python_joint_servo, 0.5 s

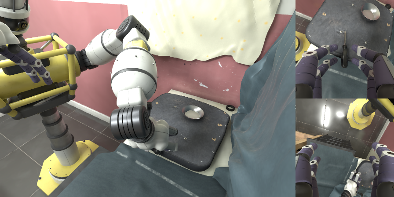R joints 145 23 -100 99 140 -96 -52, 479 -83 373, 0 0 -100, -58 81 0, 202, tips 29 -117 235, 29 116 235, -29 116 235, -29 -116 235. L joints 123 10 -131 68 -63 105 81, 770 312 103, -22 53 -82, 79 59 17, 50, tips 29 38 235, 29 -38 234, -29 -42 234, -29 42 235. Torso joints 377. Camera 1106 -32 672, -62 53 -58, 65 76 0
right.servo_j([2.534, 0.403, -1.739, 1.719, 2.437, -1.670, -0.907])
right.gripper.move(0.202)
right.move_thumb(0.029, -0.117, 0.235)
right.move_index(0.029, 0.116, 0.235)
right.move_middle(-0.029, 0.116, 0.235)
right.move_ring(-0.029, -0.116, 0.235)
left.servo_j([2.138, 0.166, -2.293, 1.192, -1.097, 1.831, 1.407])
left.gripper.move(0.050)
left.move_thumb(0.029, 0.038, 0.235)
left.move_index(0.029, -0.038, 0.234)
left.move_middle(-0.029, -0.042, 0.234)
left.move_ring(-0.029, 0.042, 0.235)
torso.move(0.377)

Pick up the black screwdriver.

right.servo_j([2.534, 0.405, -1.739, 1.721, 2.436, -1.668, -0.906])
left.servo_j([2.100, -0.010, -2.405, 1.142, -1.175, 1.934, 1.594])
left.move_index(0.029, -0.038, 0.235)
left.move_ring(-0.029, 0.041, 0.234)
